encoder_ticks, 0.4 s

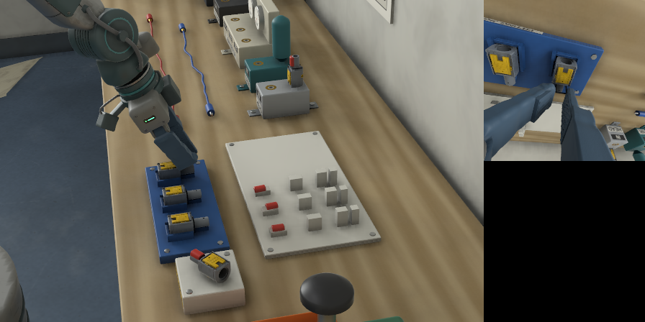R joints -34 5 136 -16 15 41, 408 237 54, 38 18 -91, -15 98 13, 16. Torso joints 19. Base. Camera 525 -846 681, -2 86 -51, 100 0 -5
1658,2103,3597,1871,2216,2517,16,19,0,0,2048

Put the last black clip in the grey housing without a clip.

1657,2106,3598,1867,2213,2522,31,19,0,0,2048
